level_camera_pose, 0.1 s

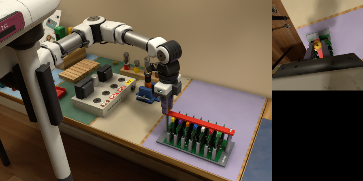R 88 625 824, 0 100 0, 56 0 83, 25. Base. Camera 751, -2 55 83, 100 4 0
R522656456500600500556500583025 B500500500

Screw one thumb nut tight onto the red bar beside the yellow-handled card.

R522657456500600500557500582040
